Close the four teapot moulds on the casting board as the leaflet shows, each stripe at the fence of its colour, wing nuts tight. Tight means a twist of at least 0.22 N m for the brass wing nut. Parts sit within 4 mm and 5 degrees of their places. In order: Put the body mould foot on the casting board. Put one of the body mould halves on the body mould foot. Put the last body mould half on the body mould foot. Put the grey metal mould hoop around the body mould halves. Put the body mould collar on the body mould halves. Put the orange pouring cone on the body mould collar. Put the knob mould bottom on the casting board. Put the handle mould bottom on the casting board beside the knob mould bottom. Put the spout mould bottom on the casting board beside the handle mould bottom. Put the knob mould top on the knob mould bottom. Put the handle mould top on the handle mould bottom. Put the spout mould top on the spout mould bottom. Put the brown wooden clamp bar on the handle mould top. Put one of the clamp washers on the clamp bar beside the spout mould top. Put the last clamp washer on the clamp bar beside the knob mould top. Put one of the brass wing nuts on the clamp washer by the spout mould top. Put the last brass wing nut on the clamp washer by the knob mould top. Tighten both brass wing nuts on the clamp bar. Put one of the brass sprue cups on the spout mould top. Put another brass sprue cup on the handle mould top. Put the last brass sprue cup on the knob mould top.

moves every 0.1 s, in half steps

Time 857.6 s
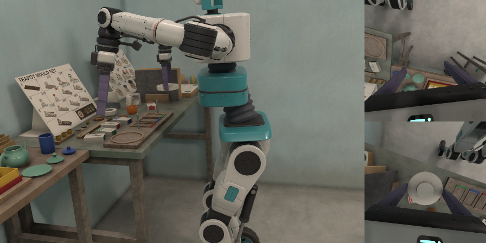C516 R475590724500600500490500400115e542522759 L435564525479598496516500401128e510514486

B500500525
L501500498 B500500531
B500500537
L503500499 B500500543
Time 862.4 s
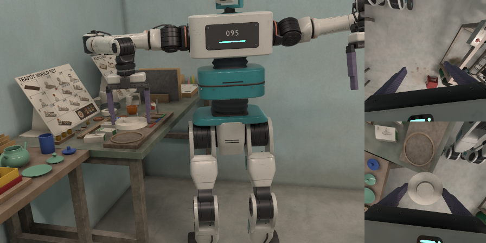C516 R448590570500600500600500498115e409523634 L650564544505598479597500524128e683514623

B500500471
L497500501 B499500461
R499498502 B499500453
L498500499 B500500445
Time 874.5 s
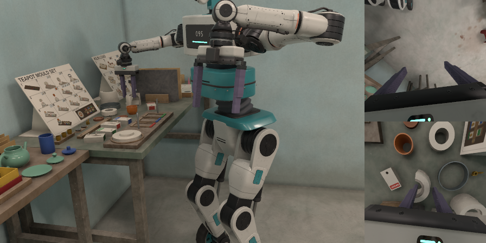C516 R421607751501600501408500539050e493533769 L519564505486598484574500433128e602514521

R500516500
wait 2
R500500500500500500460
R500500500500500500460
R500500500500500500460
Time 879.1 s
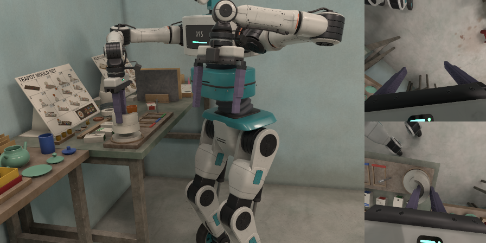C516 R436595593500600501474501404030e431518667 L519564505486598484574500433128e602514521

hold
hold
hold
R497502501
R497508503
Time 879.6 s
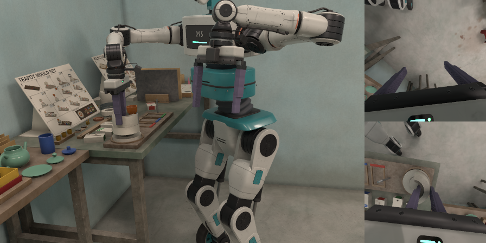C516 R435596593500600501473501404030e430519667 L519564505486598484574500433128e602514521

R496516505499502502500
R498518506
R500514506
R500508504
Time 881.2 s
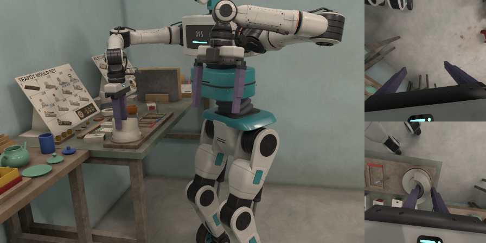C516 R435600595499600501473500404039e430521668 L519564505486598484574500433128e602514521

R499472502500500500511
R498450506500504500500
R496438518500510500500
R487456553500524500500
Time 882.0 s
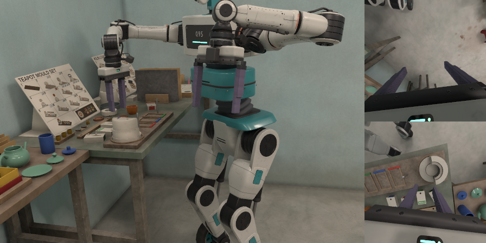C516 R428589619499600500437499423050e426514691 L519564505486598484574500433128e602514521

R472506603501550498500
R471506605501550498500
R471506605503548499500
R471506605502548501500
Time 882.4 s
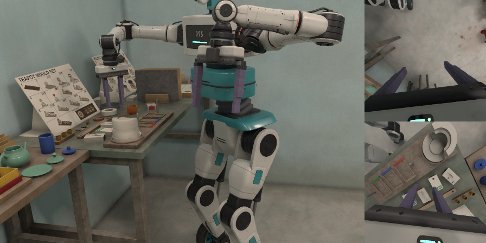C516 R422590642500600500413500451050e429515714 L519564505486598484574500433128e602514521

R472506603502548501500
R472506603501548498500
R472506603501550498500
R471506605502550501500
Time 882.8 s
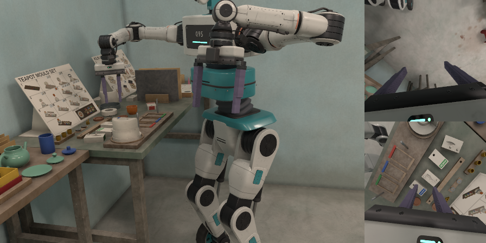C516 R415591665500600500401500487050e438518734 L519564505486598484574500433128e602514521

R471506605502548501500
R472506603500548500500
R470506602500550500500
R469506604503550499500
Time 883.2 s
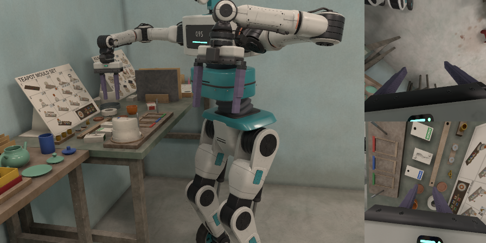C516 R409592687500600500403500524050e450522748 L519564505486598484574500433128e602514521

R471506605503548499500
R472506603500548500500
R472506603500548500500
R472506603502548501500
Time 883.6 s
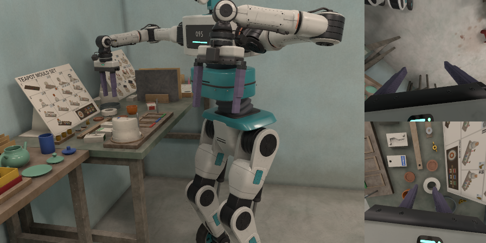C516 R403594710501600499418501558050e460523757 L519564505486598484574500433128e602514521

R470504602502548501500
R469504604502548501500e526512516 Le501500498
R471506605502550501500
R470506602502550501500
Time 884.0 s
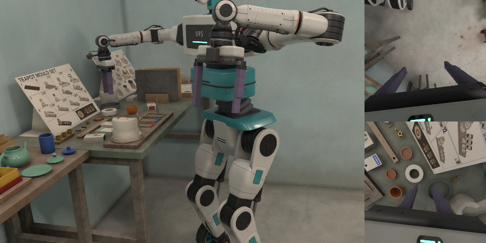C516 R396595733501600499446501584050e466525760 L519564505486598484574500433128e602514521

R472508603502548501500
R471506605501548503500
R469504604502548501500
R469504604502550501500
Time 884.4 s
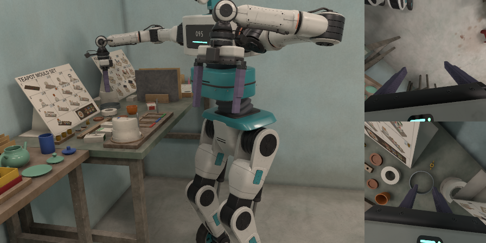C516 R390596755501600499480501598050e465525760 L519564505486598484574500433128e602514521

R471506600502548501500
R473506594502544501500
R475506583502538501500
R481510555502526501500
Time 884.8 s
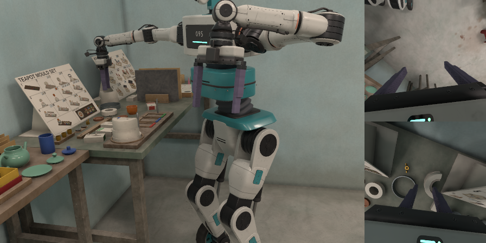C516 R385597775501600499511501599050e457523755 L519564505486598484574500433128e602514521

R488512525504512501500
R495508509504504501500
hold
hold
R498500499
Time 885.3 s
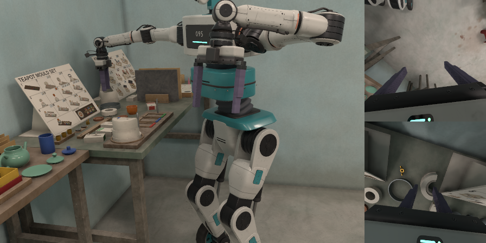C516 R384599777500600500515500599050e455523753 L519564505486598484574500433128e602514521

R498502499
R498510499
R499520497
R499532497
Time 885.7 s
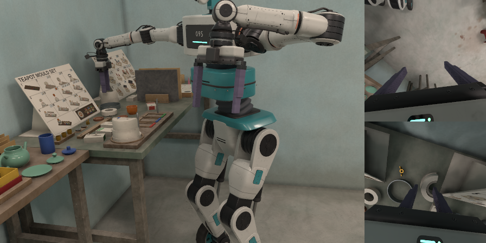C516 R384602776500600500515500599050e454524752 L519564505486598484574500433128e602514521

R500538500499500502500
R500534500
R500526500
R500514500
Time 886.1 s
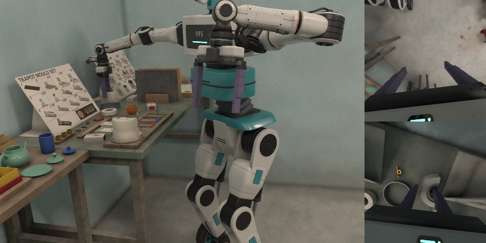C516 R384609776500600500515500599050e453525751 L519564505486598484574500433128e602514521

hold
hold
R500500500500500500460
R500500500500500500460
R500500500500500500460
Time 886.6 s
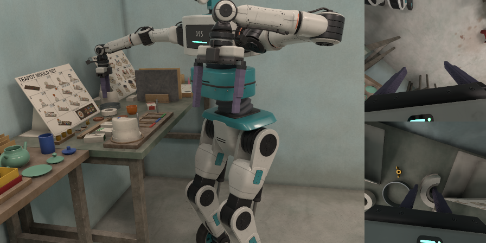C516 R384609776499600500515500599037e453525751 L519564505486598484574500433128e602514521

R500500500500500500460
R500500500500500500470
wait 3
R500486500
R500470500
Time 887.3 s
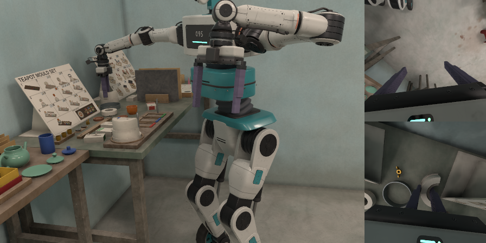C516 R384608776499600500515500599030e453525752 L519564505486598484574500433128e602514521

R500442500
R501416498
R501400498
R503398493500496500500
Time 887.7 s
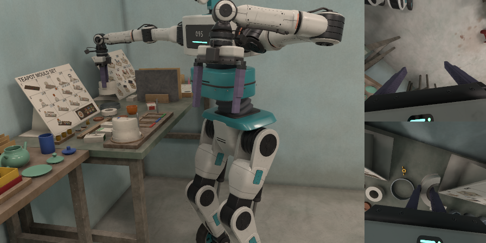C516 R384591776499600500515500599030e456523754 L519564505486598484574500433128e602514521

R513412466501482498500
R523434440501466498500
R531464418500454500500e538516525
R537488403498448499500e536522522 Le501506498
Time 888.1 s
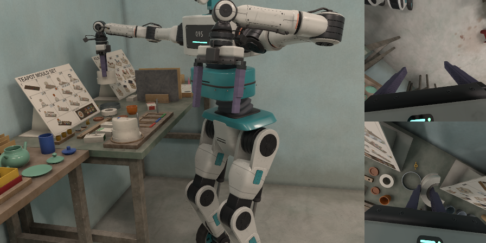C516 R388577765499600501493499600030e462524758 L519564505486598484574500433128e602514521

R538500395499444497500
R537504390499442497500
R541506391499442497500
R540504393496444499500
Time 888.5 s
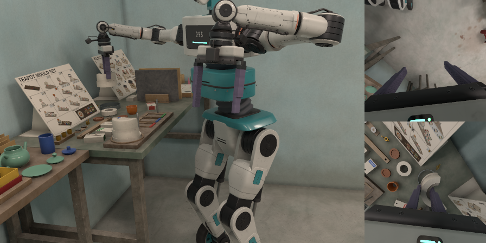C516 R396577743499600501453498588030e468526761 L519564505486598484574500433128e602515521

R540504393497442497500
R540506393499442497500
R539506391499442497500
R539504391497442497500
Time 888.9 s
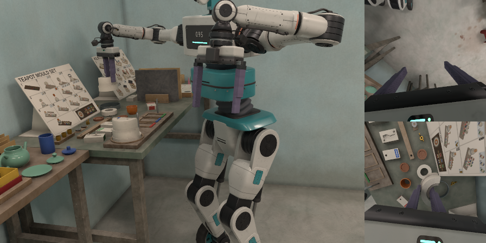C516 R404578720499600501420499561030e466525761 L519564505486598484574500433128e602515521

R540504393498444499500
R540504393498444499500
R540504393499444497500
R540504395499444497500
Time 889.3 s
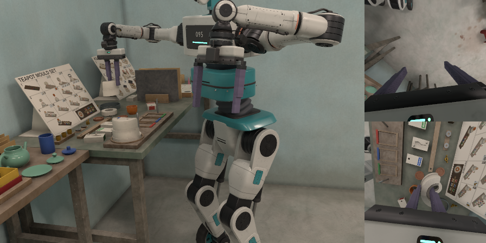C516 R413579697499600500403499523030e459523756 L519564505486598484574500433128e602515521

R540504395498444499500e449476459 Le499500502
R540502395498444499500e447472452
R537500396500444500500e443468442
R539504397501444498500
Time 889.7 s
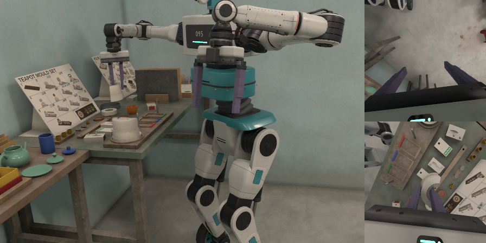C516 R421580675500600500402500480030e447517745 L519564505486598484574500433128e602515521

R537502396498444499500
R537502396498444499500
R539502397498444499500
R539502397498444499500e457480409
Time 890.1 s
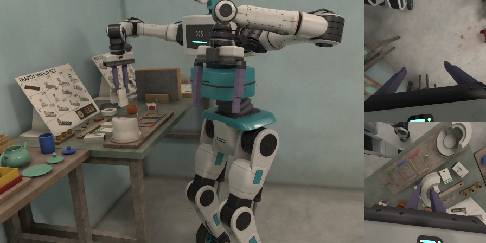C516 R429580652500600500419500441030e435512727 L519564505486598484574500433128e602515521

R536504398498446499500e464482403
R536508398498446499500e471486397 Le504496501
R536520400498446499500
R533532406499450502500
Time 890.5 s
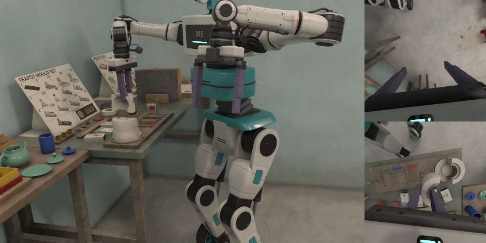C516 R437583630501600501450501413030e428510704 L519564505486598484574500433128e602514521

R527546423499458502500
R520552441498468499500
R512544468498482499500
R504532489
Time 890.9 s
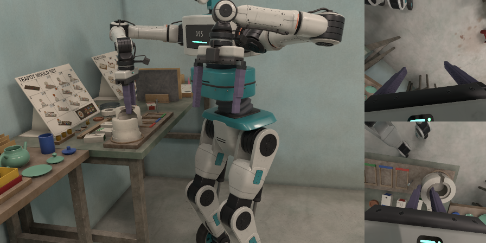C516 R442593617501600501473501404030e426514689 L519564505486598484574500433128e602514521

R499516497
hold
hold
hold
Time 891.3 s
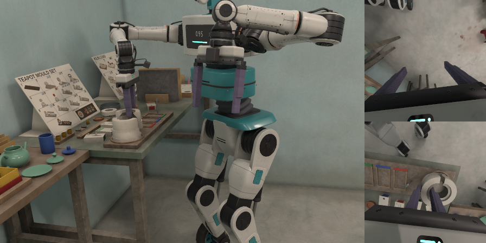C516 R442596617500600500473500404030e426516689 L519564505486598484574500433128e602514521

R499502497
R498508495
R495516492
R492518488498502499500
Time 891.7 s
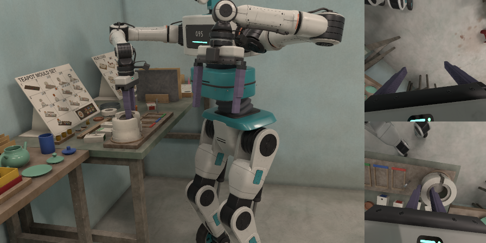C516 R441598615500600500473500404030e426517688 L519564505486598484574500433128e602514521

R494514487
R496508488
R498504489
R497504490
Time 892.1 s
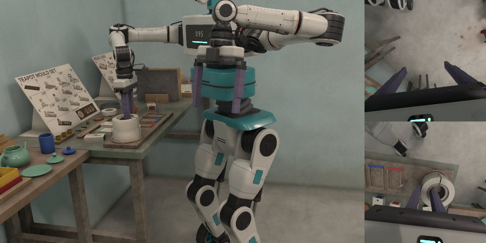C516 R441600613501600500472500404030e426518686 L519564505486598484574500433128e602514521

hold
hold
hold
R500500500500500500510
R500500500500500500509
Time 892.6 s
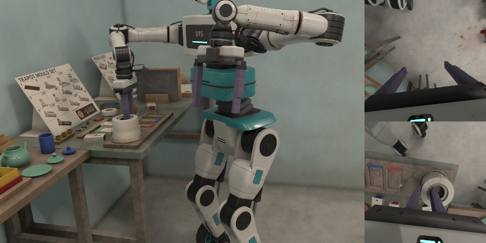C516 R440600612501600500472500404030e426518685 L519564505486598484574500433128e602514521

hold
hold
hold
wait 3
R500488500
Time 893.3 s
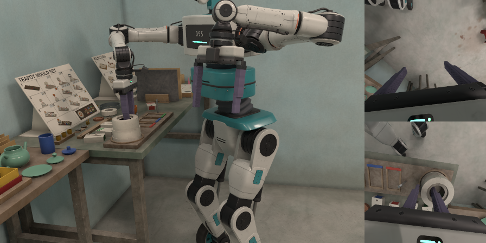C516 R440600612501600500472500404039e426518685 L519564505486598484574500433128e602514521

R499472502500500500540
R497452507500502500540
R495442519500504500540e502468524
R483458551500508500540e502474552
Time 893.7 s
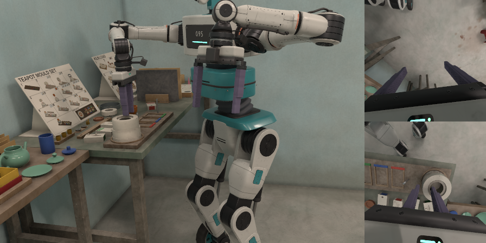C516 R440591614500600500471500404039e427514688 L519564505486598484574500433128e602514521

R471480583500514500540e504488587
R466496601500518500540
R466500602500520500540
R466504602503520499540
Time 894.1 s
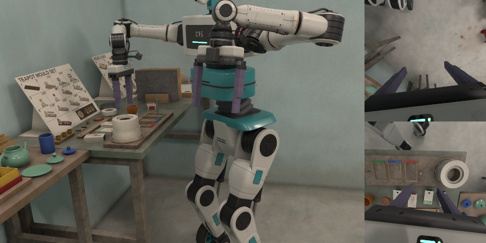C516 R433589634500600499459499409079e429513710 L519564505486598484574500433128e602514521

R464508602503518499540
R464510602502518501530
R466510602502520501500
R466510601503518499500
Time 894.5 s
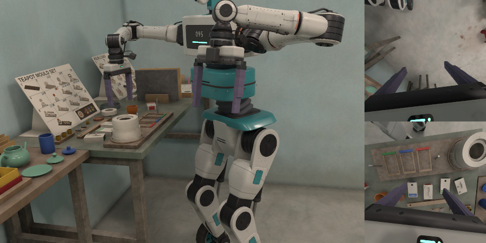C516 R425590657500600499446499416128e437517731 L519564505486598484574500433128e602514521

R464510600503518499500
R464510602502520501500
R466508602502520501500
R466508602500518500500
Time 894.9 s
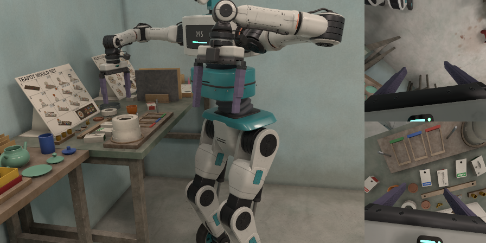C516 R417592679500600500435500424128e449521747 L519564505486598484574500433128e602514521

R464508602500518500500
R464510602502518501500
R464510600502518501500
R464510600502520501500
